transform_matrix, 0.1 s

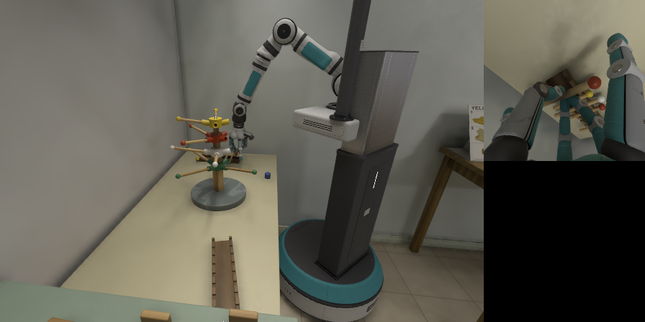R 485 309 81, 14 -2 -99, 64 76 8, 6, tips 0 -11 145, 97 -32 141, 6 9 145, -6 9 146, -99 -32 141. Base. Camera -560 1008 576, 75 -52 -41, -57 -82 0
matrix: -0.752 0.643 0.142 0.485 0.648 0.762 -0.020 0.309 -0.121 0.077 -0.990 0.081; gripper: 0.006; thumb: 0.000 -0.011 0.145; index: 0.097 -0.032 0.141; middle: 0.006 0.009 0.145; ring: -0.006 0.009 0.146; little: -0.099 -0.032 0.141
base: 0.000 0.000 0.000

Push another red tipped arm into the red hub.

matrix: -0.810 0.580 0.090 0.448 0.585 0.808 0.063 0.328 -0.036 0.103 -0.994 0.115; gripper: 0.019; thumb: 0.000 0.018 0.122; index: 0.092 -0.030 0.144; middle: -0.009 -0.012 0.125; ring: 0.009 -0.016 0.124; little: -0.095 -0.031 0.143
